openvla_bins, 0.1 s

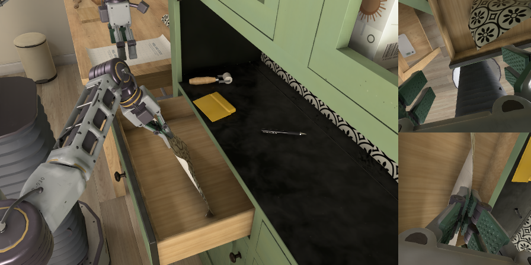R -96 -4 914, 48 55 69, 80 -59 -9, 2. L -223 -244 958, -1 77 64, 37 60 -71, 112. Camera 1490, 0 -77 -64

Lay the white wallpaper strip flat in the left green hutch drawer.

120 132 130 129 130 125 0 128 128 128 128 128 128 255
